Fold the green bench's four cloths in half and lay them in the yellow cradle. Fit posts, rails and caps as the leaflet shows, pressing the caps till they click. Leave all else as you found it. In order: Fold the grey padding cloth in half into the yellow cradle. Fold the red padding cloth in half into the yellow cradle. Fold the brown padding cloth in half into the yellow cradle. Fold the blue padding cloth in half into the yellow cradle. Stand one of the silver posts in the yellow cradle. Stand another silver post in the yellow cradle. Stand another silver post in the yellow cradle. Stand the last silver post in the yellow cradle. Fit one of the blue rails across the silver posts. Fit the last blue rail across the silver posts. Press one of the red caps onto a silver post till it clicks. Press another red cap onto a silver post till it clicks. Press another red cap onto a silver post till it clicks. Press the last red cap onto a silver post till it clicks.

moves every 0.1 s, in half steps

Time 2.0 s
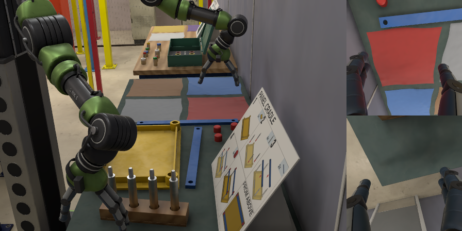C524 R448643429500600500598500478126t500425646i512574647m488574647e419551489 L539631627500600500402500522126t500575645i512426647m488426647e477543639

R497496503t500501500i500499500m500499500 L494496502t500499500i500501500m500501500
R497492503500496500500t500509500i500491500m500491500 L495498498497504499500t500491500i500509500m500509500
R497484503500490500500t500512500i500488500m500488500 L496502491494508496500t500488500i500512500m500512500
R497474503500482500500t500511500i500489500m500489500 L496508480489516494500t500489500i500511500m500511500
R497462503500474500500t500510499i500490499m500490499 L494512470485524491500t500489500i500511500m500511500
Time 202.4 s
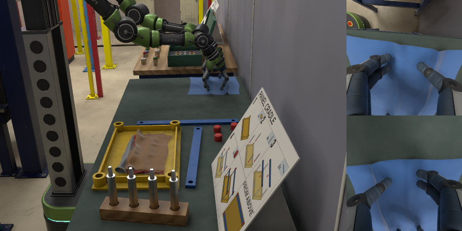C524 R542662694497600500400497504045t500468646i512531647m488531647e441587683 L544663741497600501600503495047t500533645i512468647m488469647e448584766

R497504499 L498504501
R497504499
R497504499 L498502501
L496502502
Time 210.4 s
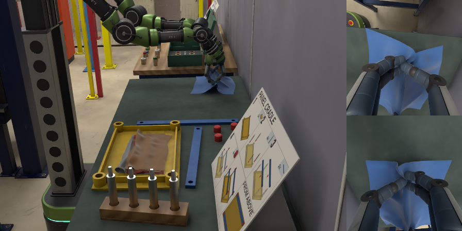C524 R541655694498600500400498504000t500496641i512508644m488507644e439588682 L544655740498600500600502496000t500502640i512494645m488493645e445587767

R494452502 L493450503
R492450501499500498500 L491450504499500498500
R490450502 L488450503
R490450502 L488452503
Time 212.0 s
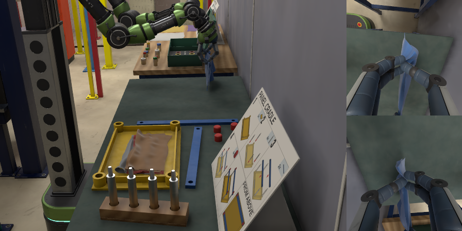C524 R533629696499600500400499504000t500496641i512508644m488507644e432593683 L535629742500600500600500496000t500502640i512494645m488493645e437593769

R465476504 L466476506500500500500
R463476505 L463478505
R460478504 L461478506
R458480504 L457480505
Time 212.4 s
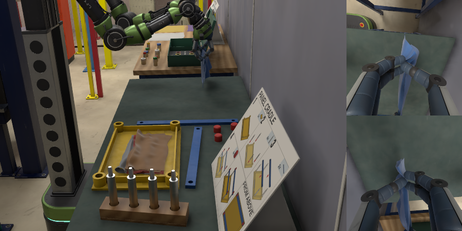C524 R527625697499600500400499504000t500496641i512508644m488507644e428595683 L529625743500600500600500496000t500502640i512494645m488493645e433595770

R457480505500500500500 L457480505
R455482506 L455482506
R452482505 L453482507
R450484506 L450484506
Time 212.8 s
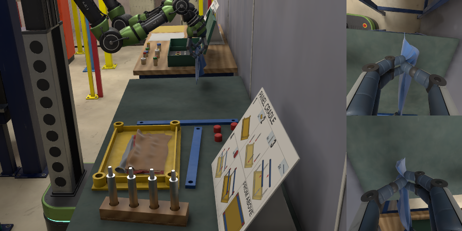C524 R520622698500600500400500504000t500496641i512508644m488507644e423598683 L522622744500600500600500496000t500502640i512494645m488493645e428598771

R448484505 L448484507
R446486505 L447486507
R444488506 L445488508
R444492506 L442492507
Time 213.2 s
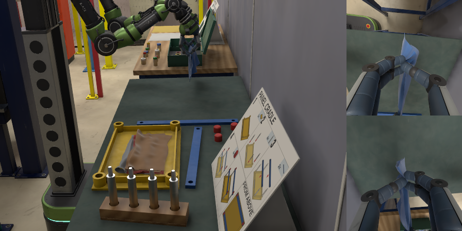C524 R511620699500600500400500504000t500496641i512508644m488507644e417601682 L513620745500600500600500496000t500502640i512494645m488493645e422601772

R446492505 L446494505
R448494505 L448494507
R456496503 L458496504
R467498503 L467498503
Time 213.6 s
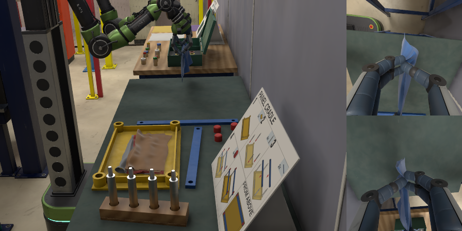C524 R503619700500600500400500504000t500496641i512508644m488507644e411603682 L505619746500600500600500496000t500502640i512494645m488493645e415603774

R479500502 L479500502
hold
hold
hold
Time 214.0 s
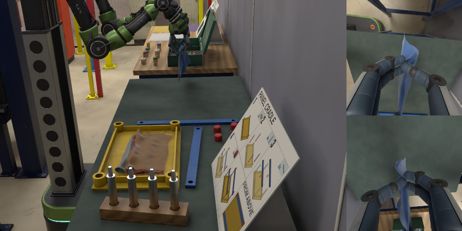C524 R501619700499600500400499504000t500496641i512508644m488507644e409604681 L503619746500600500600500496000t500502640i512494645m488493645e414604774

hold
hold
hold
hold
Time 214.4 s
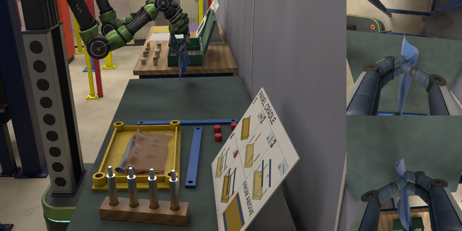C524 R501619700499600500400499504000t500496641i512508644m488507644e409604681 L503619746500600500600500496000t500502640i512494645m488493645e414604774

hold
hold
hold
R499498503 L497498497
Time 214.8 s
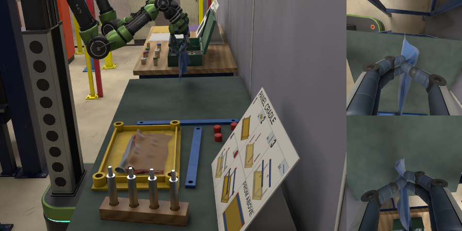C524 R501619700499600500400499504000t500496641i512508644m488507644e409604681 L503619746500600500600500496000t500502640i512494645m488493645e414604774

R498498505 L498498494
hold
hold
hold
